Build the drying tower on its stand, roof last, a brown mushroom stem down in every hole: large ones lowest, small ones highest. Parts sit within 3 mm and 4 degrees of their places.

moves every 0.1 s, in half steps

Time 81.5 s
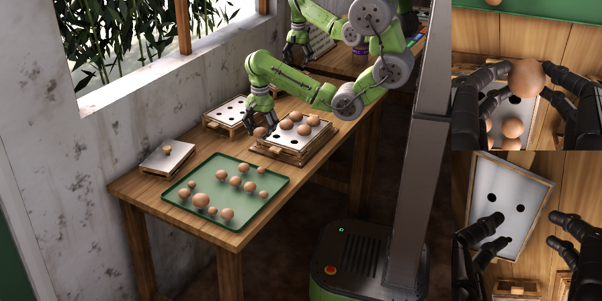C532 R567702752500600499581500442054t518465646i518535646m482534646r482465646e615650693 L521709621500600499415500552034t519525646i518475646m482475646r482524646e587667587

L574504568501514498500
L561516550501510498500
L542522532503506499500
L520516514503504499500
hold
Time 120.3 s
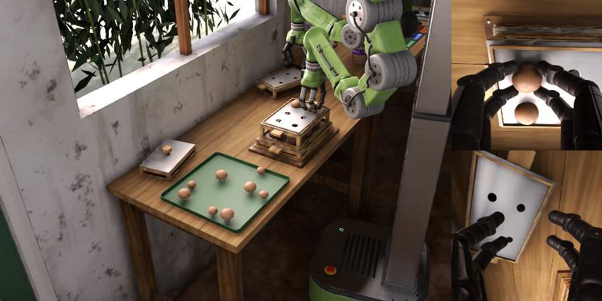C532 R567702752500600500581500441054t518465647i518535647m482535647r482465647e615652694 L569703651500600500441500419020t519519646i518483646m482482646r482518647e595665583

Lt500503500i500498500m500497500r500502500
Lt500506500i500493500m500493500r500507500
Lt500507500i500491500m500493500r500509500
Lt499504500i500493500r500507500
L501494498r500503500
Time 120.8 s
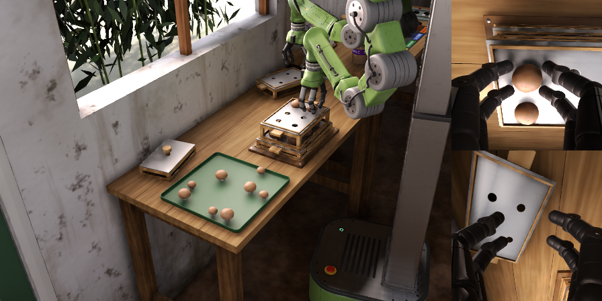C532 R567702752500600500581500441054t518465647i518535647m482535647r482465647e615652694 L568703651500600500441500419036t519527646i518474647m482475646r482526647e595665583

L496472495i500499500
L483450490
L453448474
L425464462t500503500i500497500m500496500r500503500
L408488452t500504500i500496500m500495500r500504500
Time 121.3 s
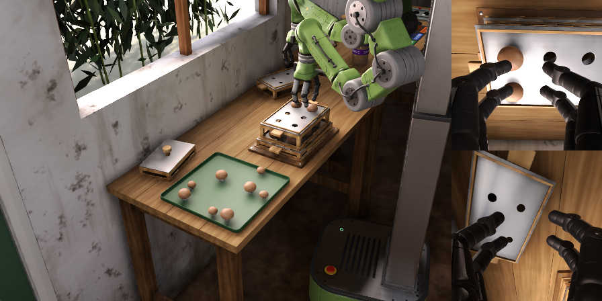C532 R567702752500600500581500441054t518465647i518535647m482535647r482465647e615652694 L559694646500600501441501419038t518527646i518473647m482473646r482527647e595658583

L402506446i500496500
L403514444
L404514442
L404516438
L406516435
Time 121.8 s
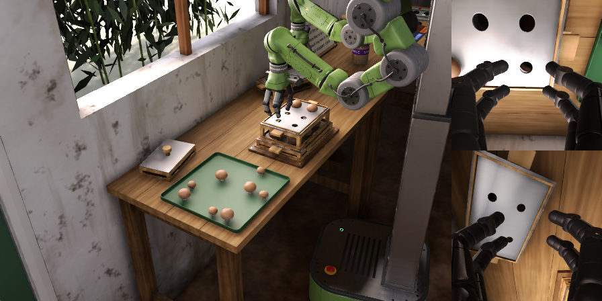C532 R567702752500600500581500441054t518465647i518535647m482535647r482465647e615652694 L534696632501600501441501419045t518531646i518469647m482469647r482530647e591658586

L411518430
L415522428
L421526422
L426528418
L434530412
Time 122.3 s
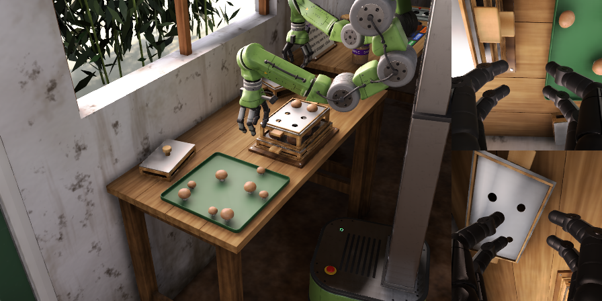C532 R567702752500600500581500441054t518465647i518535647m482535647r482465647e615652693 L512702613501600501441501419045t518531646i518469647m482469647r482531647e582659587

L442532407
L455532401
L469530395
L488530392
L502530392497500501500
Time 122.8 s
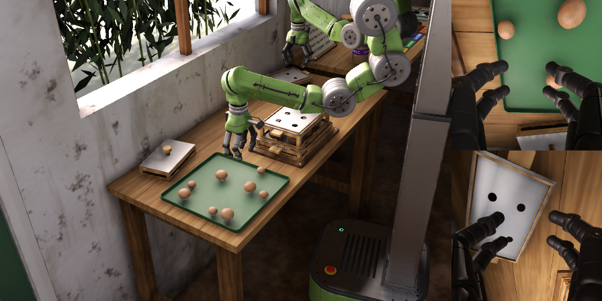C532 R567702752500600500581500441054t518465647i518535647m482535647r482465647e615652693 L501711587501600501441501419045t518531646i518469647m482469647r482531647e577662583

L521530396
L532530405
L532528428
L524526452
L514514476
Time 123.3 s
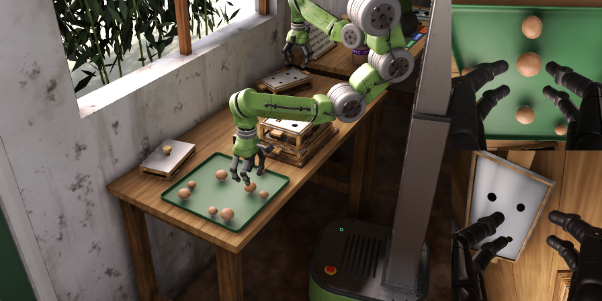C532 R567702752500600500581500441054t518465647i518535647m482535647r482465647e615652693 L507718566500600500441501419045t518531646i518469647m482469647r482531647e582664580

hold
hold
hold
L500516500t500496500i500505500m500505500r500495500
L501530498t500497500i500506499m500505499r500494499
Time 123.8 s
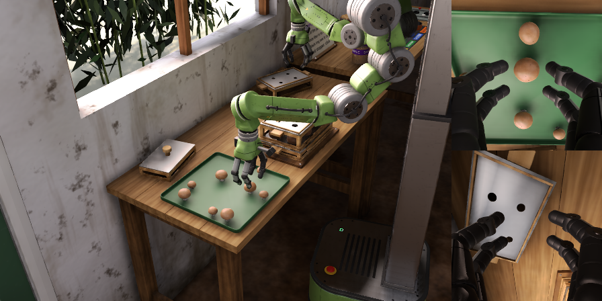C532 R567702752500600500581500441054t518465647i518535647m482535647r482465647e615652693 L508719565500600500441500419045t518530646i518469647m482469647r482530647e583665580

L501534498t500499500i500502500m500502500r500497500
L501528498t500496500i500504500m500505500r500496500
L502518501i500504500r500495500
Lt500496500
L501500498t500496500i500505500m500505500r500495500
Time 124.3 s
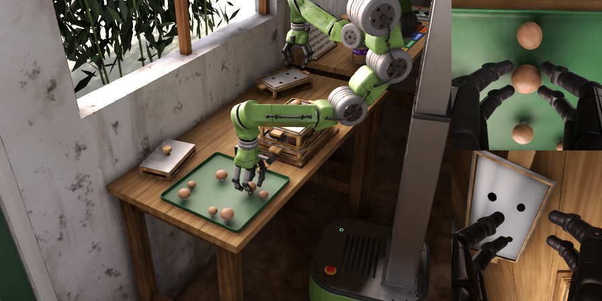C532 R567702752500600500581500441054t518465647i518535647m482535647r482465647e615652693 L508726565501600500441500419032t518524646i518476646m482476646r482522647e583667580

L501500498t500496500i500504500m500505500r500495500
Lt500496500i500504500r500495500
Lt500496500i500504500m500505500r500495500
Lt500496500i500499500m500505500r500499500
Lt500499500i500503499m500503499r500496499
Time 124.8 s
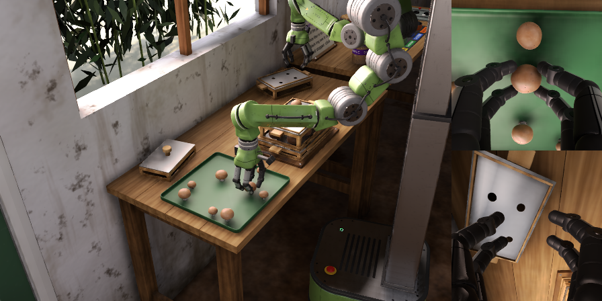C532 R567702752500600500581500441054t518465647i518535647m482535647r482465647e615652693 L508726565501600500441500419023t518520646i518480647m482481647r482518647e583667580

L501494503t500496498i500509497m500508497r500491496
L498476515i500510497
L492454533r500492497
L486448562i500506498m500506498
L484452588
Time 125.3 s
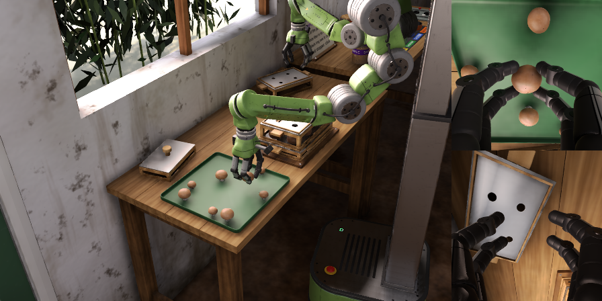C532 R567702752500600500581500441054t518465647i518535647m482535647r482465647e615652693 L506720570500600500441500419019t518518646i518483646m482483646r482516646e582665581

L487456604
L492456607r500494498
L501456608
L511456607
L521458606
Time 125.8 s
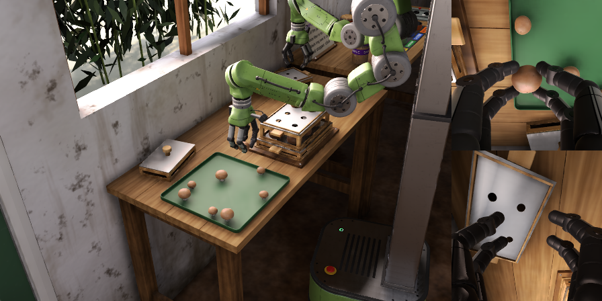C532 R567702752500600500581500441054t518465647i518535647m482535647r482465647e615652693 L504707600500600499441499419019t518518646i518483646m482483646r482515646e578662586

L530458602
L542456597
L553458595
L563462589
L572468583
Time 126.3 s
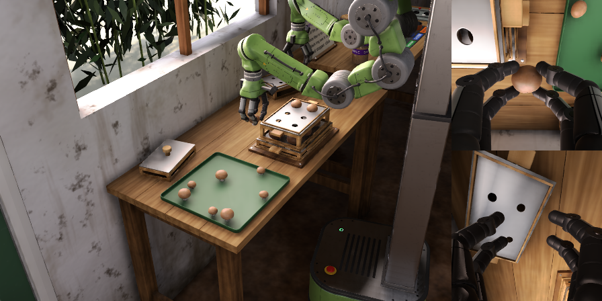C532 R567702752500600500581500441054t518465647i518535647m482535647r482465647e615652693 L516697626500600499441499419019t518518646i518483645m482483646r482515646e580658591

L581484574
L590498568
L594506561
L592508553
L573516537
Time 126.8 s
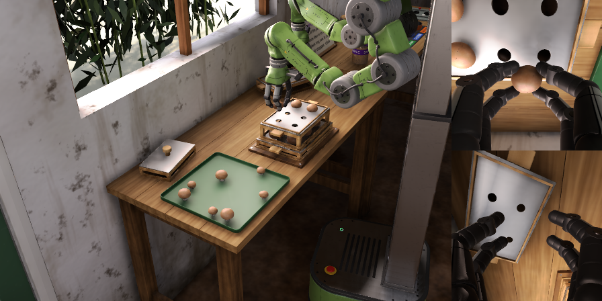C532 R567702752500600500581500441054t518465647i518535647m482535647r482465647e615652693 L539696644500600499441499419019t518518646i518483645m482483646r482515646e588659591

L551518524
L527514509
hold
hold
hold
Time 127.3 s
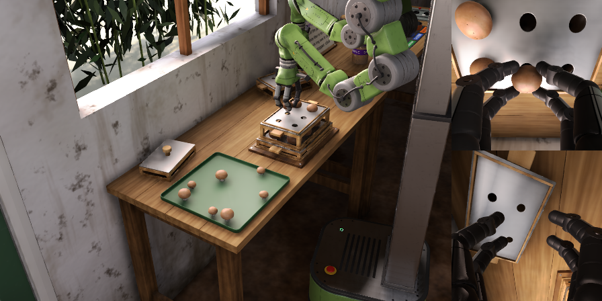C532 R567702752500600500581500441054t518465647i518535647m482535647r482465647e615652694 L546698647500600500441500419019t518518646i518483645m482483646r482515646e590662590

hold
Le510460487
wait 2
L501504498
L501508498
L501510498
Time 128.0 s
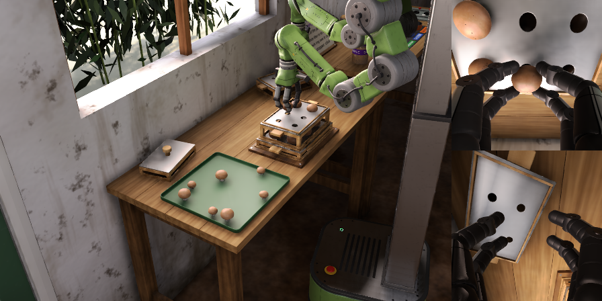C532 R567702752500600500581500441054t518465647i518535647m482535647r482465647e615652694 L545699647500600500441500419019t518518646i518483645m482483646r482515646e590662590

L501514498e502504497
L501516498e502502497
L501514498i500503499m500504498r500496499e502502497
L502510497t500499500i500501500m500501500r500499500e502502497
L502506497t500501500i500499500m500499500r500501500e502500497
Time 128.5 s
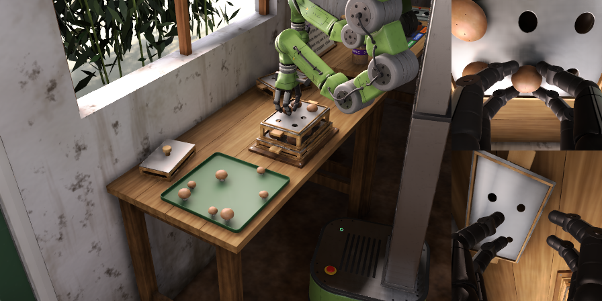C532 R567702752500600500581500441054t518465647i518535647m482535647r482465647e615652693 L545703647501600500441500419020t518519646i518483646m482483646r482516646e590663589

Lt500502500i500499500m500499500r500501500e501498498
L501500498t500502500i500498500m500498500r500502500
Lt500503500i500497500m500497500r500502500
Lt500506500i500494500m500493500r500507500
Lt500506500i500493500m500493500r500509500
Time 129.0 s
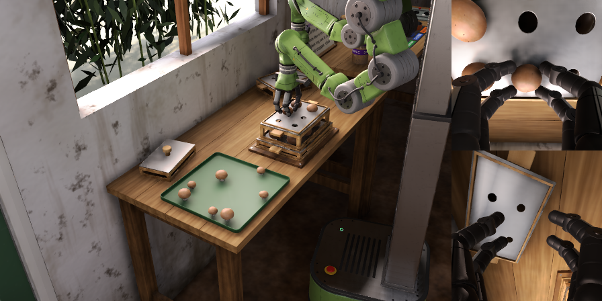C532 R567702752500600500581500441054t518465647i518535647m482535647r482465647e615652693 L545703647500600500441500419030t519524646i518478646m482478646r482521646e590663589

Lt500503500r500507500
Lt500501501i500497501
Lm500499501
hold
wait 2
L499474495
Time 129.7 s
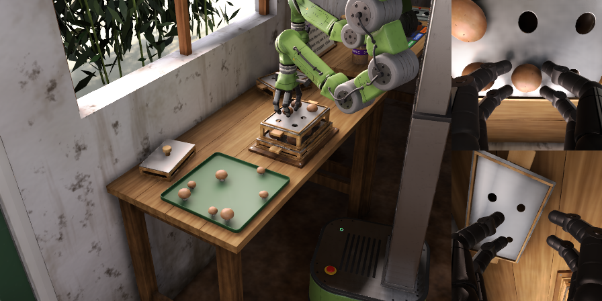C532 R567702752500600500581500441054t518465647i518535647m482535647r482465647e615652693 L546703647501600500441500419037t519526647i518474647m482474647r482526646e590663589

L491448488
L471446466
L450464444t500503500i500498500m500498500r500503501
L435490429t500505500i500496500m500495500r500505501
L431510424i500496500r500504500
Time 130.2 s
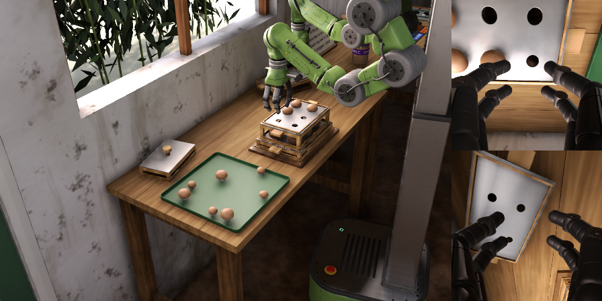C532 R567702752500600500581500441054t518465647i518535647m482535647r482465647e615652693 L534694635501600500441501419042t519530647i518471647m482471647r482529647e589656588

L430522423499500502500
L429524425
L431528424r500501500
L431530424
L430532426
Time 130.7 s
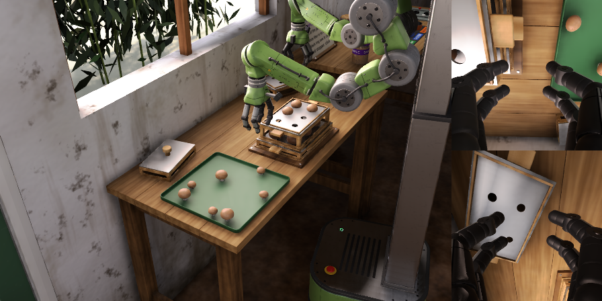C532 R567702752500600500581500441054t518465647i518535647m482535647r482465647e615652693 L517701618501600500441501419045t519531647i518470647m482469647r482531647e585659587

L430534426
L432534427
L432536427
L430536426
L432534427
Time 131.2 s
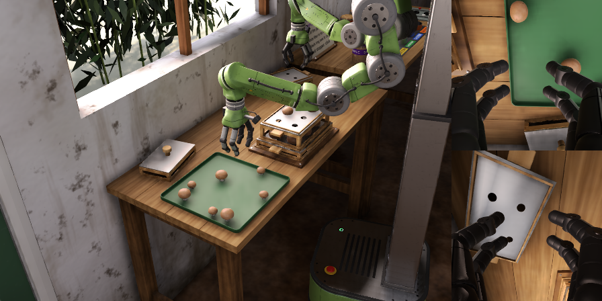C532 R567702752500600500581500441054t518465647i518535647m482535647r482465647e615652693 L497711597501600500441501419045t519531647i518469647m482469647r482531647e573661586

L435532429
L440532433
L452530448
L468524467
L486514485501500503500
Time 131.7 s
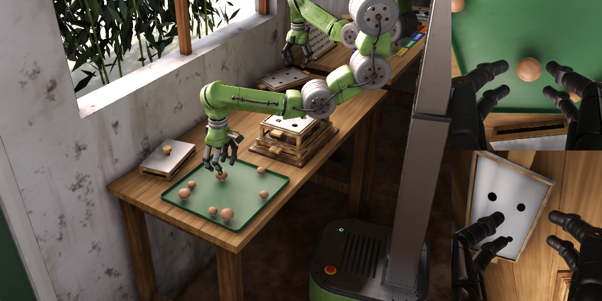C532 R566702752500600500581500441054t518465647i518535647m482535647r482465647e615652693 L485719583501600500441501419045t519531647i518469647m482469647r482531647e562661583

L496504495
hold
hold
hold
hold
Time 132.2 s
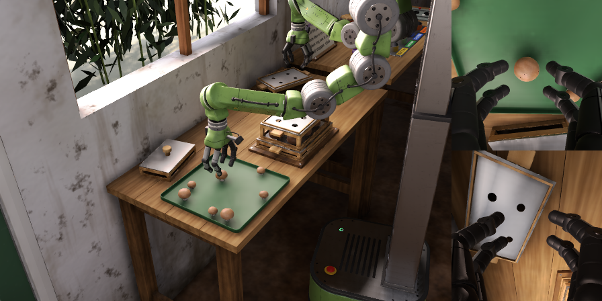C532 R567702752500600500581500441054t518465647i518535647m482535647r482465647e615652693 L484719583500600500441500419045t519531647i518469647m482469647r482531647e562662582

L502514501t500495500i500505500m500505500r500495500
L502530501t500496499i500506499m500506499r500495499
L503534499t500498500i500502500m500502500r500498500
L501528498t500495500i500504500m500505500r500495500
L501518498i500505500m500505500
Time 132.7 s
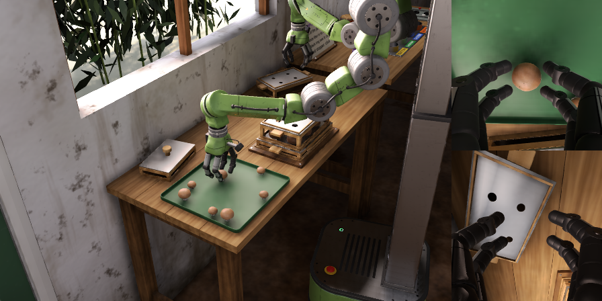C532 R567702752500600500581500441054t518465647i518535647m482535647r482465647e615652693 L484725583500600500441500419037t519527647i518474647m482473647r482527646e562663582

L503508499t500495500
Lt500495500i500505500m500505500r500495500
Lt500495500i500505500m500505500r500495500
Lt500495500i500505500m500505500
Lt500495500i500505500m500505500r500495500
